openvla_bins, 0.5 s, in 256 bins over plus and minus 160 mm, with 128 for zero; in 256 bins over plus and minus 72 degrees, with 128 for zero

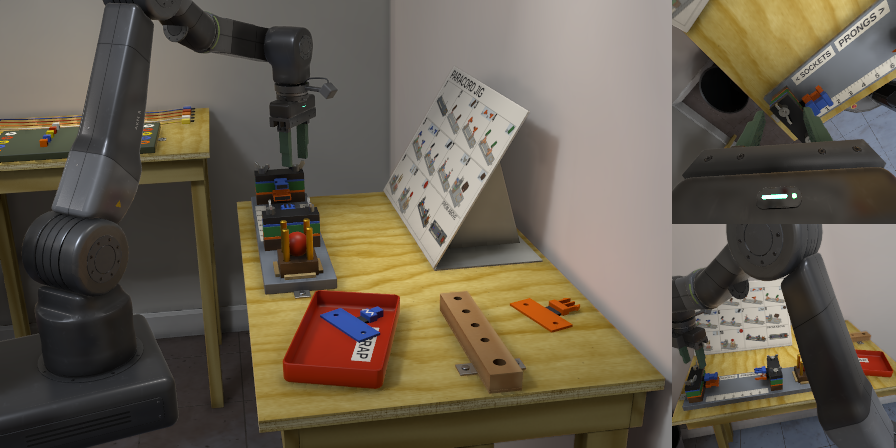R -84 -138 1660, 2 93 36, -44 33 -83, 55. Base. Camera 1395, -2 -93 -36

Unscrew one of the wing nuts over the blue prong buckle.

128 127 70 127 112 122 129 128 128 128
